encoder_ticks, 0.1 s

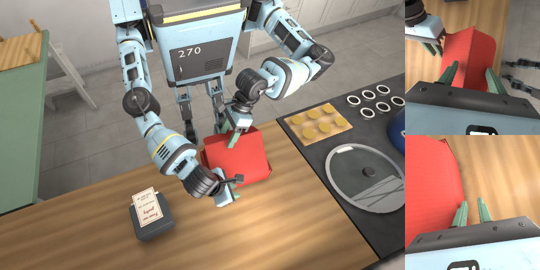R joints 93 7 -79 36 105 -69 -71, 641 -33 903, -1 54 -84, 100 2 0, 24. L joints 92 22 -72 102 72 -80 -16, 485 -13 1009, 18 -38 -91, -98 0 -20, 64. Torso joints 470. Base. Camera 866 -161 1629, -55 9 -83, 25 97 -6
3101,2131,1147,2457,3244,1259,1244,24,3092,2298,1227,3213,2867,1141,1865,64,470,0,0,2048

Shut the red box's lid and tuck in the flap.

3108,2138,1119,2474,3265,1273,1254,24,3073,2300,1209,3217,2816,1171,1864,64,469,0,0,2048
